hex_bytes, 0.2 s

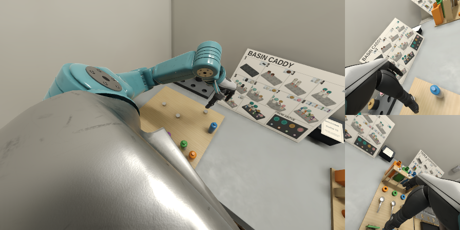R 536 337 -155, 1 100 0, 83 -1 56, 96, tips 15 -12 123, 21 106 124, 4 106 125. L 192 363 315, 0 100 0, -91 0 -40, 57, tips 15 5 124, 15 -91 126, 6 -44 74. Base. Camera 538, 0 82 57, 100 0 0

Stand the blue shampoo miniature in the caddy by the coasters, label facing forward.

80080080080080080000080080080080080080080080080096689296B8008008008707FD7DA800801855802800800800800800800
